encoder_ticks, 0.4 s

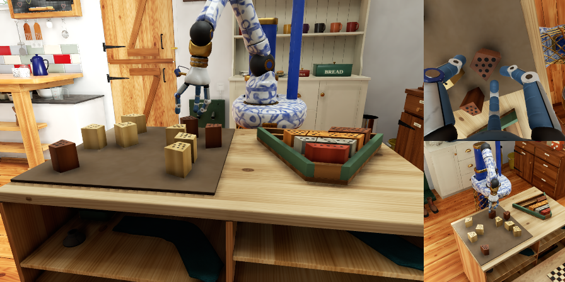R joints 56 22 31 114 -25 48 -135, 406 -230 102, -3 -13 -99, -58 81 -9, 53, tips 0 -63 147, 17 10 147, -17 10 147. Torso joints 480. Base. Camera 1318 -12 285, -94 -16 -30, -17 99 -2
2680,2295,2405,3347,1760,2597,516,53,0,-63,147,17,10,147,-17,10,147,480,0,0,2048

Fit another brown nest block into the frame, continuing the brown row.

2677,2303,2401,3351,1753,2587,522,50,0,-64,147,15,9,147,-15,8,147,480,0,0,2048
